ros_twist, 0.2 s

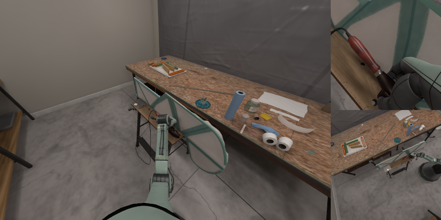R 629 -382 826, 10 5 -99, 42 -91 0, 41, tips 20 36 148, 27 90 150, 5 102 149, -17 96 145. Base. Head -31 40. Camera 103 -44 1558, 65 -39 -65, -52 -86 0

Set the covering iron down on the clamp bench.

twist: {linear: {x: 0.181, y: -0.009, z: -0.028}, angular: {x: -0.03, y: 0.10, z: 0.02}}
gripper: {position: 0.026}
thumb: {thumb_x: 0.000, thumb_y: 0.000, thumb_z: 0.000}
index: {index_x: 0.000, index_y: 0.000, index_z: 0.000}
middle: {middle_x: 0.000, middle_y: 0.000, middle_z: 0.000}
ring: {ring_x: 0.000, ring_y: 0.000, ring_z: 0.000}
cmd_vel: {linear: {x: 0.000, y: 0.000}, angular: {z: 0.00}}
head: {pan: 0.00, tilt: 0.00}
